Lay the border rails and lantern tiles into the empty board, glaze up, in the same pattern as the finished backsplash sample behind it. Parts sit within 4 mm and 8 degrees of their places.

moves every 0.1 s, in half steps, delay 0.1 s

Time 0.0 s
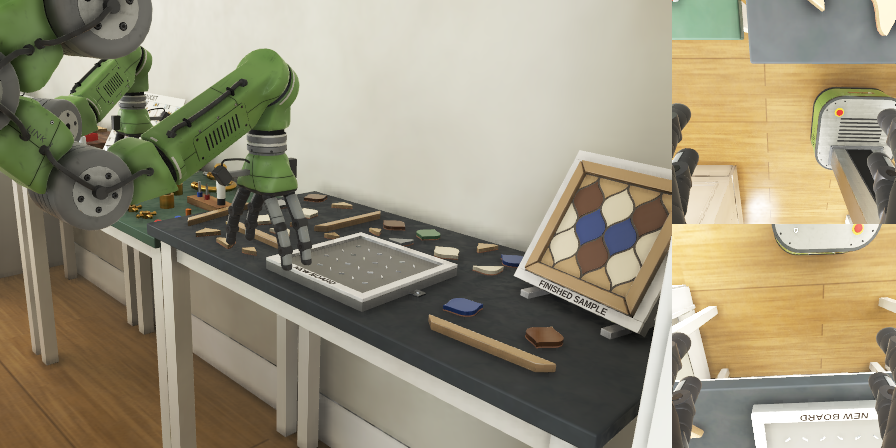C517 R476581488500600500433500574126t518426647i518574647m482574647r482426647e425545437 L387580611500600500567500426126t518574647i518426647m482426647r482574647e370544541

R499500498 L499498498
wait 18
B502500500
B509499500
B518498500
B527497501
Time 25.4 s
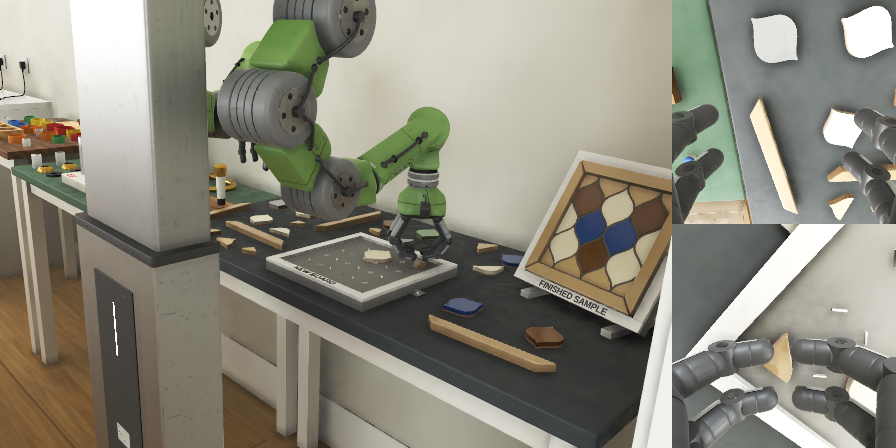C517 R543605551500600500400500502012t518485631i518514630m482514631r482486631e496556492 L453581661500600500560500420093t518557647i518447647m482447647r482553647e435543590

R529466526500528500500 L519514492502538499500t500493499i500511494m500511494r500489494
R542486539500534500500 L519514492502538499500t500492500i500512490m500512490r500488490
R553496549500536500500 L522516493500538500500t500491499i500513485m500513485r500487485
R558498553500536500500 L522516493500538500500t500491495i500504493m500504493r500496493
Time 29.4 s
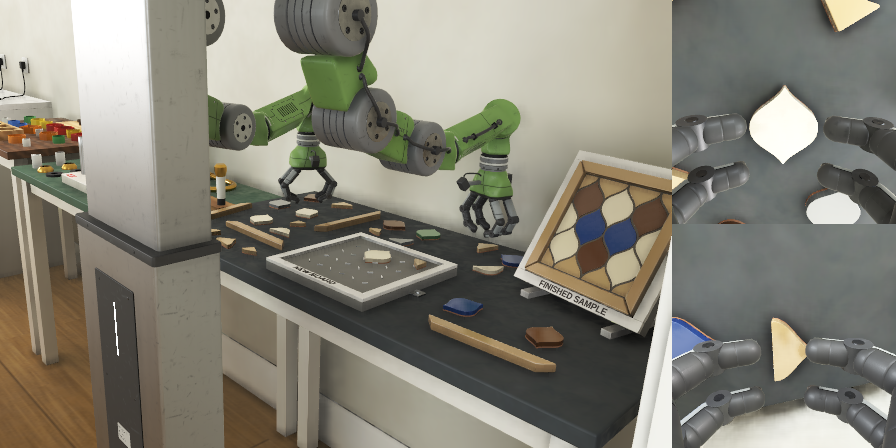C517 R586606592500600500451500587027t518478631i518521630m482521631r482479631e535547535 L484606653500600500403500475047t518532630i518469630m482469630r482531630e443548587

R502520499
R499524498
R499522498
R499518498
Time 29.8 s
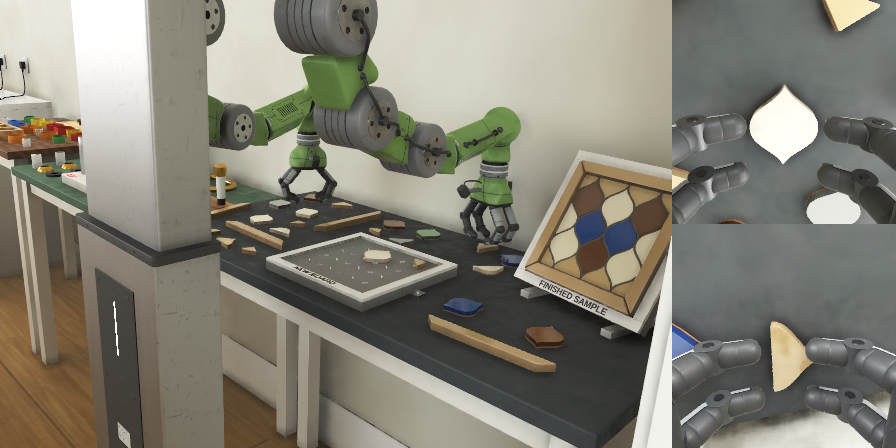C517 R587610592500600500451500587027t518478631i518521630m482521631r482479631e535548535 L484605653500600500403500475047t518532630i518469630m482469630r482531630e443548587

R499512498
R499506498
hold
hold
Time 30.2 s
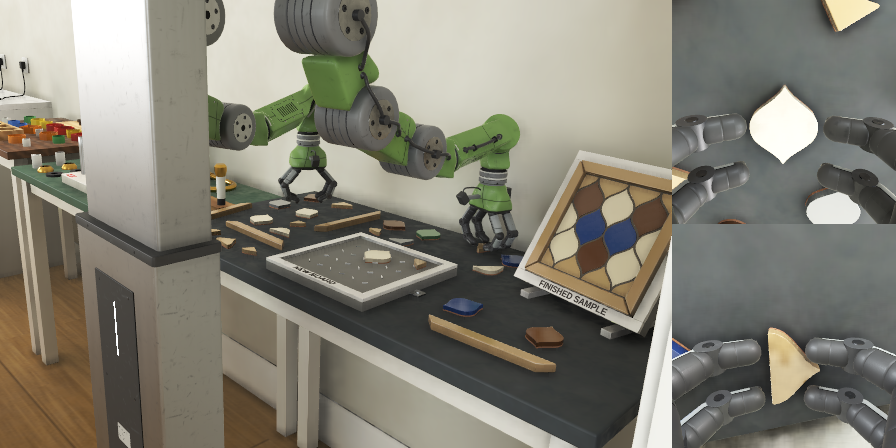C517 R587613592500600500451500587027t518478631i518521630m482521631r482479631e535549535 L484605653500600500403500475047t518532630i518469630m482469630r482531630e443548587

hold
Rt500506500i500495500m500495500r500505500
hold
Rt500506500i500495500m500495500r500505500
Ri500495500m500495500r500506500
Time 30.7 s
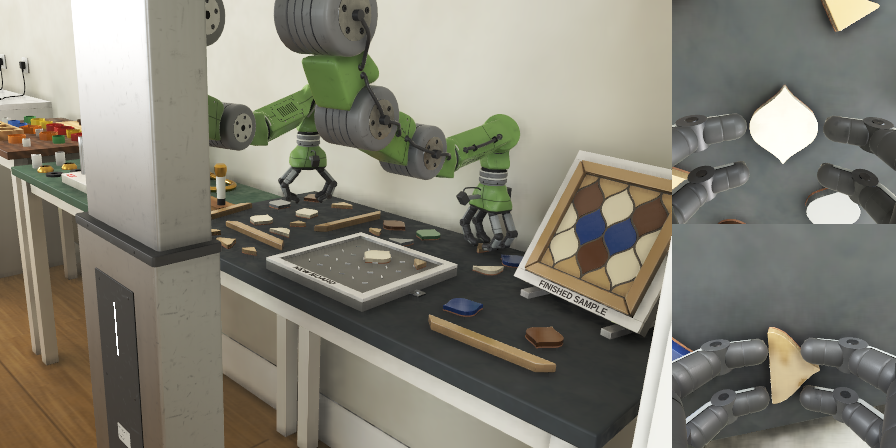C517 R587613592500600500451500587018t518484631i518518630m482518631r482482631e535549535 L484605653500600500403500475047t518532630i518469630m482469630r482531630e443548587

Rt500502500i500495500m500495500r500505500
Rt500499500i500495500m500495500r500505500
R498500497t500499499i500498499m500497498r500503498
Rt500502498i500495497m500494496r500507496
